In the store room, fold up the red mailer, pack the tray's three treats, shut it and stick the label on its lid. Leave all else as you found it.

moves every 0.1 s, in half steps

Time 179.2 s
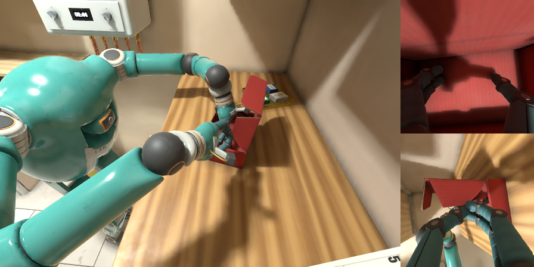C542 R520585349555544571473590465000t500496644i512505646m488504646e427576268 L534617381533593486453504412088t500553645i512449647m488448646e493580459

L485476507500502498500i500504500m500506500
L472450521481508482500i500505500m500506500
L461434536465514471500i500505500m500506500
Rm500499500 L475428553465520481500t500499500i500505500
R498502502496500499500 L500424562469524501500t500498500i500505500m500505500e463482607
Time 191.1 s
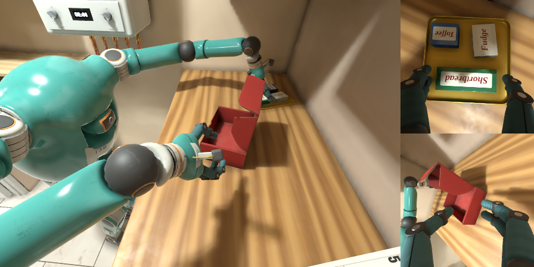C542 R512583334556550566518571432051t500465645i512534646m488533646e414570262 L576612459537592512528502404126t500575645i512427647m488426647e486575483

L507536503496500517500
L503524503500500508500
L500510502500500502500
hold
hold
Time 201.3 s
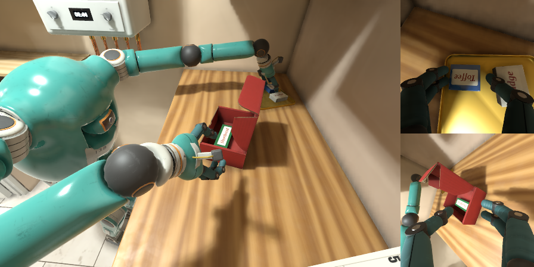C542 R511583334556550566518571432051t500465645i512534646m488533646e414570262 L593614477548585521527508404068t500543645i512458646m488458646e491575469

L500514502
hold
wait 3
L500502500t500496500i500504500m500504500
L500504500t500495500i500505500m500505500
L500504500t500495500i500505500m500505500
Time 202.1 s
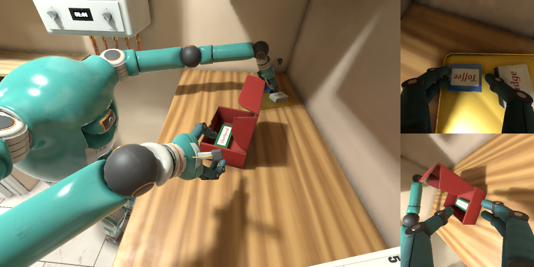C542 R511583334556550566518571432051t500465645i512534646m488533646e414570262 L593616477548585521528508404063t500541646i512460646m488460646e491576470

L502504500t500495500i500505500m500505500
L502504500500500502500t500495500i500499500m500505500
L500502498t500499500i500501500m500501500
Lt500489498i500509499m500508499
L498498500t500478495i500519497m500517497
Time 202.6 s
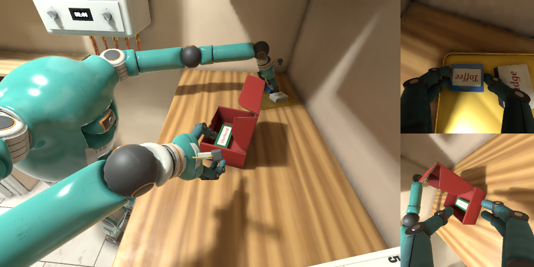C542 R511583334556550566518571432051t500465645i512534646m488533646e414570262 L594616477548585521527509404057t500537645i512463646m488463647e491576468

L493476497501500496500t500470491i500524495m500523495
L485452489503500493500t500473492i500521495m500521495e486484548
L461450472500502498500t500476493i500515497m500523495e477480563
L436462453497504505500t500481495i500511498m500518497
L423470442495504507500t500485497i500509499m500515498
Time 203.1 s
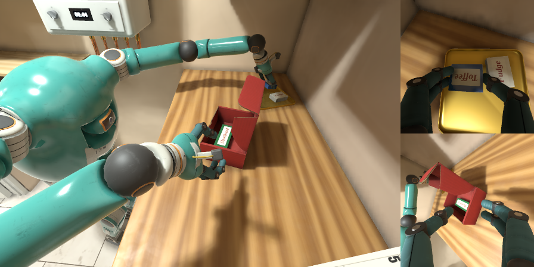C542 R511583334556550566518571432051t500465645i512534646m488533646e414570262 L586607471549584521526508404051t500534645i512468646m488463647e487573481

L418470437495504507500t500487497i500507499m500513498
L418468437495504507500t500488498m500513498
L418468437494506508500t500489498i500506499
L419472432495508505500m500514497
L418480428500512500500t500489498i500505499e489488517
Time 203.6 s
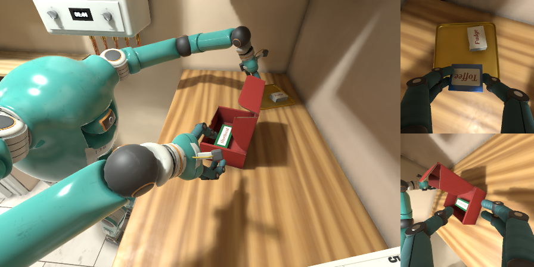C542 R511583334556550566518571432051t500465645i512534646m488533646e414570262 L564599453547587515521506402052t500534645i512468646m488463647e482571490

L419488424501514496500e491492514
L419490424501516494500m500513498e494494510
L419490424500516492500t500489498e498498502
L419486424502516491500e504492491
L427492420503520493500
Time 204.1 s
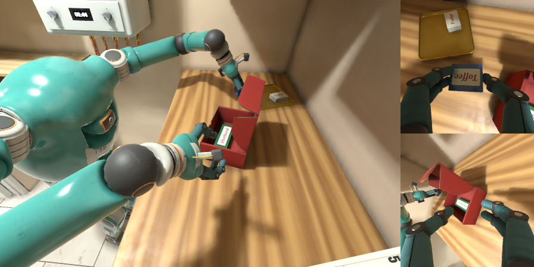C542 R511583334556550566518571432051t500465645i512534646m488533646e414570262 L543596433554583511508507401052t500535645i512468646m488463647e481569492

L433492415501524494500
L444496408500528492500
L454496404502532491500
L464500397503532495500e527502438
L472502394502526498500e528502426
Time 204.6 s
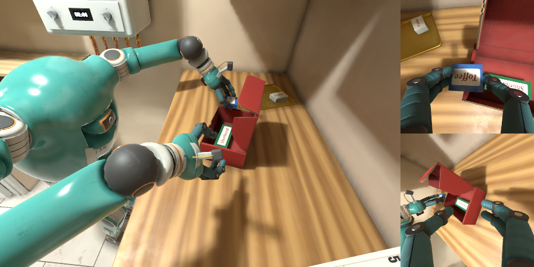C542 R511583334556550566518571432051t500465645i512534646m488533646e414570262 L530595407561579497482510402052t500535645i512468646m488463647e487570481

L480504394500520502500e527504420
L483508397501516504500e523504413
L488506429500510502500e513502442
hold
L500498498498502500500
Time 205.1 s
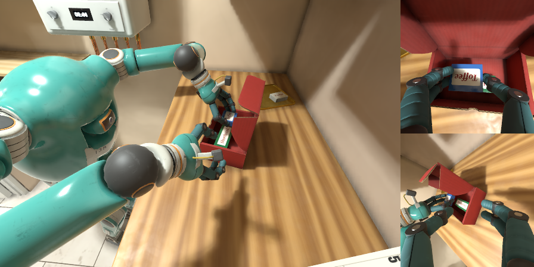C542 R511583334556550566518571432051t500465645i512534646m488533646e414570262 L526596386559580491471511405052t500535645i512468646m488463647e492570464

hold
L502502500
L513520495500500502500
L527546492501500506500
L541558489502500510500
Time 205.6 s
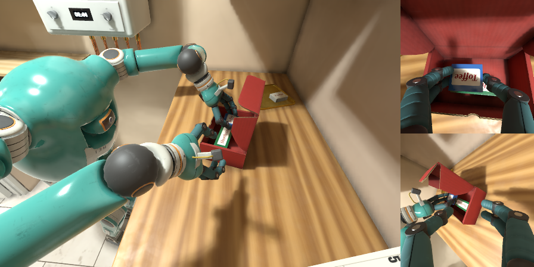C542 R511583334556550566518571432051t500465645i512534646m488533646e414570262 L529601386557581490470510405052t500535645i512468646m488463647e492573464

L548554485502500510500
L542552484502500508500
L530554489501500504500
L517546494500500502500
L508532498
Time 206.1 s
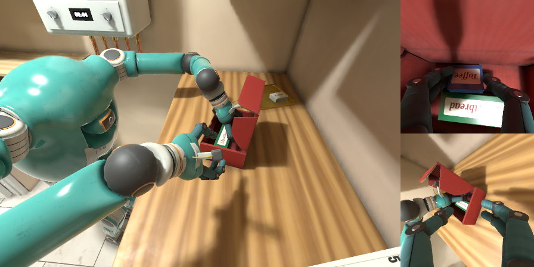C542 R511583334556550566518571432051t500465645i512534646m488533646e414570262 L538615383552585492470509405052t500535645i512468646m488463647e493580460

L500522500
Lt500488498i500506500m500514497
Li500507500
Lt500487497m500515497
Lt500489498i500506501m500513498
L504512501t500495499i500503500m500505499
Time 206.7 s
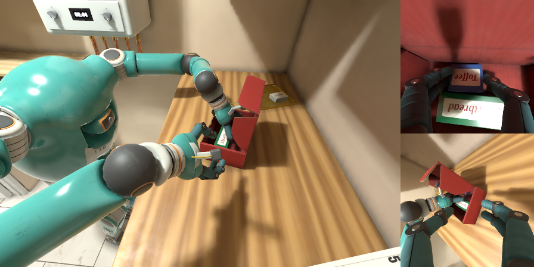C542 R511583334556550566518571432051t500465645i512534646m488533646e414570262 L538615383553584492470510405052t500535645i512467645m488463647e493581460

L504506501t500501500i500499500m500499500e500494502
Lt500502500i500498500m500498500
Lt500503500i500496500m500497500
Lt500504500i500495501m500496500
L500500500t500507500i500491502m500494500
